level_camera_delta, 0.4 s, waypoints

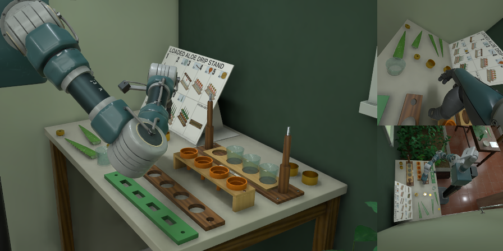R -99 486 1238, 0 100 -1, -18 1 98, 74, tips 15 2 124, 24 91 126, 6 92 126, -10 41 66, -22 39 59. Base. Camera 595, 0 35 94, 100 -1 0

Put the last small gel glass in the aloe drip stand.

R349516503500454501501t500500500i500501500m500500500r500500500l500500500 B500500500
